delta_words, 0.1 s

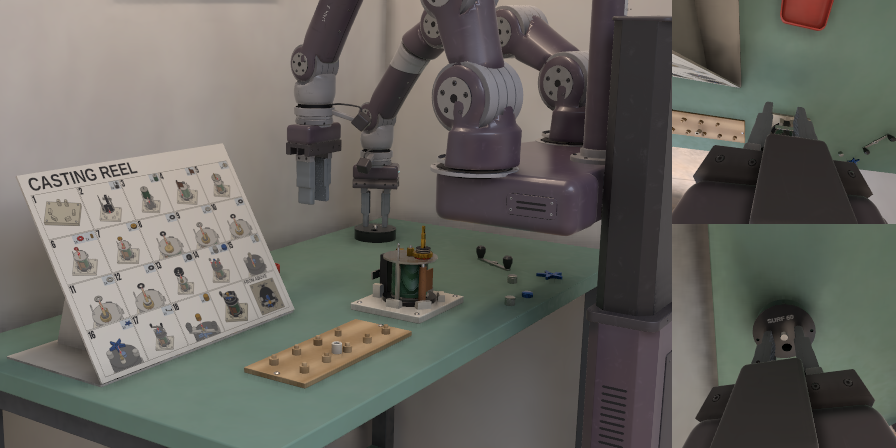R 90 460 2178, 0 100 -1, 99 -1 -15, 30. L -34 325 1746, 0 100 -1, 57 0 82, 32. Base. Camera 1348, 0 21 98, 100 -1 0

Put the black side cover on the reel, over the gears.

R left 1 down 4 tipaway 0 L right 0 B500500500
